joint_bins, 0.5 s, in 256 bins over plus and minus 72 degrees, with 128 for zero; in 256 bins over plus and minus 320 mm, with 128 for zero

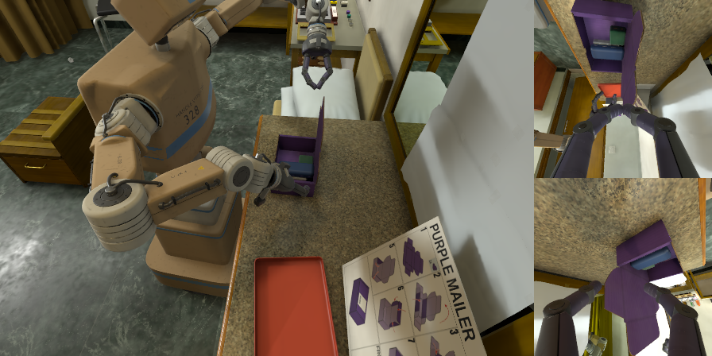R joints 119 61 -113 120 -37 9 14, 445 -193 157, 36 62 -70, -80 59 11, 61, tips 0 -39 146, 0 38 147. L joints 125 41 -104 96 -39 36 3, 465 96 285, 14 -75 -65, 98 20 -2, 0, tips 0 7 146, 0 -7 146. Torso joints 377. Base. Camera 474 -750 785, -13 65 -75, 98 19 0

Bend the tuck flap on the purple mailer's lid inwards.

115 113 122 69 148 192 74 124 128 128 128 128 128 128 117 114 132 113 144 127 112 0 128 128 128 128 128 128 128 128 128 128
